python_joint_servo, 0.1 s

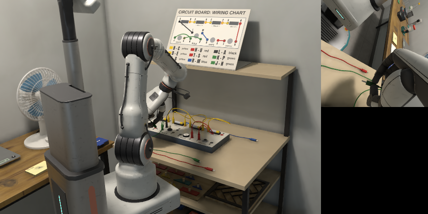R joints -30 8 114 8 89 166, 374 321 864, 18 38 -91, -98 10 -16, 0, tips 24 52 155, 27 77 156, 10 64 89, -14 61 80, -31 60 72. Torso joints 380. Camera -537 -967 1519, 56 75 -34, 79 -61 -5
arm.servo_j([-0.521, 0.145, 1.984, 0.132, 1.559, 2.895])
arm.gripper.move(0.000)
arm.move_thumb(0.024, 0.052, 0.155)
arm.move_index(0.027, 0.077, 0.156)
arm.move_middle(0.010, 0.064, 0.089)
arm.move_ring(-0.014, 0.061, 0.080)
arm.move_little(-0.031, 0.060, 0.072)
torso.move(0.380)

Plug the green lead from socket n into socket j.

arm.servo_j([-0.509, 0.120, 2.058, 0.409, 1.383, 2.916])
arm.move_thumb(0.025, 0.061, 0.151)
arm.move_index(0.028, 0.069, 0.152)
arm.move_little(-0.030, 0.059, 0.072)
